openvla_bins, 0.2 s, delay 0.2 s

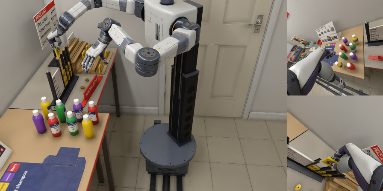R -545 -297 1655, 0 71 71, -100 -7 7, 2, tips 15 36 124, 25 53 126, 6 54 125, -10 40 60, -20 38 54. L -249 -155 1371, 2 79 61, 86 -33 40, 96, tips 15 12 123, 21 -106 124, 4 -106 125, -13 -107 122, -28 -104 102. Base. Camera 1855, -2 -79 -61

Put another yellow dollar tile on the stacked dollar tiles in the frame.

127 131 130 134 129 131 0 128 128 128 128 128 128 128 128 128 128 128 128 128 128 128 128 128 128 128 128 128 255 128 128 128 128 128 128 128 128 128 128 128 128 128 128 128 128 128 128
